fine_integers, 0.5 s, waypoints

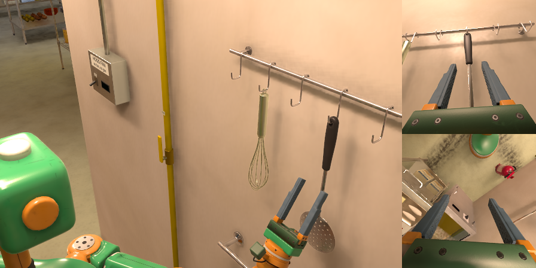R 337 -182 1354, 0 0 -100, 0 100 0, 80. L 532 319 1404, 41 39 83, 69 -72 0, 50. Camera 420 -454 1954, -13 87 -48, 99 14 -2
33680,-18241,135437,-43,-31414,-16,8000,53191,31854,140422,-7074,-2831,-22926,5001

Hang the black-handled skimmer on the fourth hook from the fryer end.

33706,-18216,135434,-45,-31423,-17,8000,56466,34924,141863,-7080,-2826,-22929,5001
